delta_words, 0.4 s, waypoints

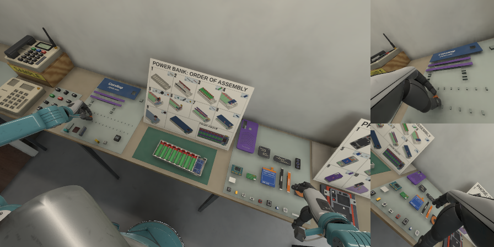R 382 613 76, 0 100 0, 33 0 94, 96, tips 15 -12 123, 21 106 124, 4 106 125. L -415 740 477, 23 97 12, 29 5 -96, 4, tips 15 -33 124, 16 -60 125, 6 -44 74. Base. Camera 1620, 4 86 52, 100 -5 0

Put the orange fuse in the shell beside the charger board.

R right 0t500500500 L down 2 tipaway 0 close 4t500494500i500504501m500500500 B500500500
